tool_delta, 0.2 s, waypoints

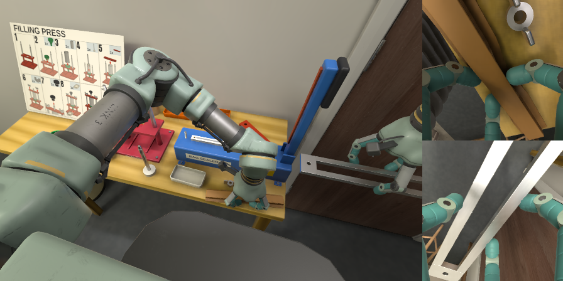R 368 405 244, 0 100 0, 25 0 97, 68, tips 0 -44 147, 36 20 146, -36 20 146. L 103 612 267, 0 100 0, 11 0 99, 29, tips 0 25 132, 18 -11 132, -19 -11 132. Base. Head 17 50. Camera 1475, 0 77 64, 100 0 0

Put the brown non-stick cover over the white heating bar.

R500500499500500500485t500509498i494493499m506493499 L500500487500500500498t500499500i500500500m501500500 B500500500 E499500
